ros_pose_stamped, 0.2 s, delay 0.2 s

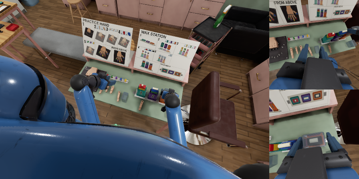R 497 -101 163, 64 0 -77, 0 -100 0, 83. L 396 271 302, 62 -25 -74, -37 -93 0, 40. Base. Camera 90 20 902, 43 14 -89, 31 -95 0
right_pose: {position: {x: 0.4973, y: -0.1013, z: 0.1627}, orientation: {x: -0.940, y: -0.001, z: -0.341, w: 0.001}}
right_gripper: {position: 0.0832}
left_pose: {position: {x: 0.3963, y: 0.2707, z: 0.3016}, orientation: {x: 0.916, y: -0.177, z: 0.353, w: 0.068}}
left_gripper: {position: 0.0399}
base: {forward: 0.0000, left: 0.0000, turn_left: 0.000}

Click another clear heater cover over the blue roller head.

right_pose: {position: {x: 0.4748, y: -0.1066, z: 0.1931}, orientation: {x: -0.940, y: -0.011, z: -0.341, w: 0.005}}
right_gripper: {position: 0.0682}
left_pose: {position: {x: 0.3962, y: 0.2707, z: 0.3016}, orientation: {x: 0.916, y: -0.177, z: 0.353, w: 0.068}}
base: {forward: 0.0001, left: 0.0000, turn_left: 0.000}
